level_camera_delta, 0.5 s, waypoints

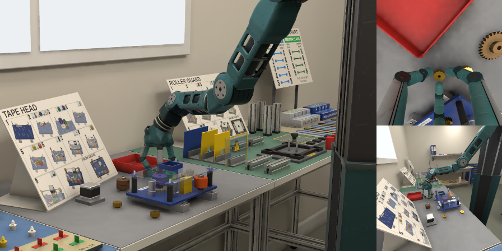R -82 525 1927, 0 100 0, 93 0 -37, 32, tips 0 -24 153, 21 12 152, -21 12 152. Base. Camera 1401, 0 19 98, 100 -3 0

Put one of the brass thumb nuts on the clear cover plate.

R500510500500500500497t500503500i498499500m502499500 B500500500
